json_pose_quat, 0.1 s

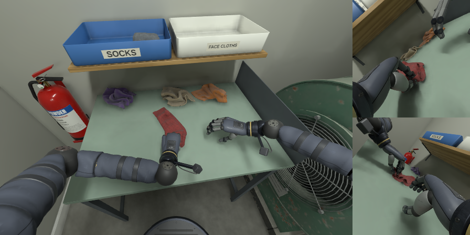R 497 -178 853, 17 47 -87, 28 82 50, 56, tips 15 11 124, 21 82 125, 4 82 125, -12 83 122, -27 85 109. L 482 -1 822, 50 -5 -87, -86 8 -50, 2, tips 16 -35 125, 22 -52 126, 8 -52 126, -13 -48 122, -27 -49 110. Base. Head 0 49. Camera 128 0 1400, 66 0 -75, 0 -100 0
{"right": {"position": [0.497, -0.178, 0.853], "rotation": [0.044, 0.161, 0.952, 0.255], "gripper": 0.056, "thumb": [0.015, 0.011, 0.124], "index": [0.021, 0.082, 0.125], "middle": [0.004, 0.082, 0.125], "ring": [-0.012, 0.083, 0.122], "little": [-0.027, 0.085, 0.109]}, "left": {"position": [0.482, -0.001, 0.822], "rotation": [0.173, -0.652, 0.713, -0.192], "gripper": 0.002, "thumb": [0.016, -0.035, 0.125], "index": [0.022, -0.052, 0.126], "middle": [0.008, -0.052, 0.126], "ring": [-0.013, -0.048, 0.122], "little": [-0.027, -0.049, 0.110]}, "base": [0.000, 0.000, 0.000], "head": [0.000, 0.849]}

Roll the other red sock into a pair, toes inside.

{"right": {"thumb": [0.015, 0.012, 0.124], "middle": [0.004, 0.083, 0.125]}, "left": {"position": [0.478, -0.001, 0.822], "rotation": [0.169, -0.653, 0.714, -0.189], "gripper": 0.000, "thumb": [0.021, -0.075, 0.104], "index": [0.018, -0.028, 0.114], "middle": [0.005, -0.039, 0.119], "ring": [-0.013, -0.047, 0.121]}, "head": [0.002, 0.846]}
